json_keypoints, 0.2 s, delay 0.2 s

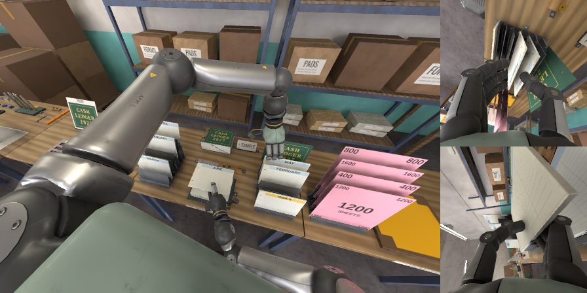R 426 208 150, 77 61 -18, -14 -11 -98, 0, tips 0 10 133, 23 28 147, 0 28 147, -23 28 147. L 580 -9 329, -5 -23 -97, 92 36 -13, 21, tips 0 20 145, 23 -18 146, 0 -18 147, -23 -18 146. Base. Camera 128 32 819, 60 27 -75, 41 -91 0
{"right": {"points": [333.5, 135.5, 172.1, 427.8, 209.3, 160.0, 424.9, 207.1, 140.3], "thumb": [0.0, 10.4, 133.3], "index": [23.0, 27.9, 147.5], "middle": [0.0, 27.8, 147.3], "ring": [-23.0, 27.7, 147.0]}, "left": {"points": [585.3, 19.2, 445.9, 598.6, -1.1, 326.6, 560.9, -16.0, 331.9], "thumb": [0.0, 20.4, 145.0], "index": [23.0, -17.8, 146.1], "middle": [0.0, -18.2, 146.7], "ring": [-23.0, -18.0, 146.4]}, "base": [0.0, 0.0, 0.000]}

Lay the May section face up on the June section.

{"right": {"points": [333.4, 136.9, 164.2, 427.7, 210.8, 151.7, 424.7, 208.5, 132.1], "thumb": [0.0, 21.3, 124.7], "index": [23.0, 16.3, 144.6], "middle": [0.0, 14.4, 143.7], "ring": [-23.0, 14.7, 143.5]}, "left": {"points": [584.9, 20.4, 446.0, 598.7, -0.1, 326.8, 561.0, -15.2, 332.0], "thumb": [0.0, 20.0, 144.9], "index": [23.0, -18.0, 146.1], "middle": [0.0, -18.3, 146.7], "ring": [-23.0, -17.6, 146.5]}, "base": [-0.1, 0.0, 0.000]}
